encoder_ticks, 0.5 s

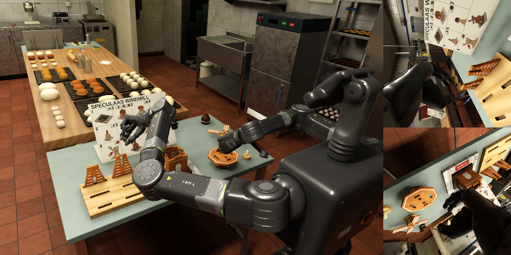R joints 86 18 -86 117 39 -100 -20, 469 -43 201, 74 -57 -36, 24 72 -65, 38, tips 15 20 124, 24 73 125, 7 73 125, -10 40 66, -21 39 60. L joints 78 35 -60 77 20 -92 12, 638 363 236, 0 68 -73, -100 -1 -1, 23, tips 15 -28 124, 23 -66 126, 7 -66 126, -10 -40 66, -21 -39 59. Torso joints 334. Base. Camera -277 630 812, 74 -47 -48, -52 -85 4
3029,2252,1065,3376,2494,912,1817,38,15,20,124,24,73,125,7,73,125,-10,40,66,-21,39,60,2931,2445,1360,2925,2280,999,2186,23,15,-28,124,23,-66,126,7,-66,126,-10,-40,66,-21,-39,59,334,0,0,2048

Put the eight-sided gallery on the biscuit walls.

3018,2208,939,3362,2489,896,1687,37,15,21,125,24,73,125,6,73,125,-10,40,66,-20,39,60,2931,2445,1360,2925,2280,999,2186,23,15,-27,124,23,-66,126,7,-66,126,-10,-40,66,-21,-39,60,334,0,0,2048
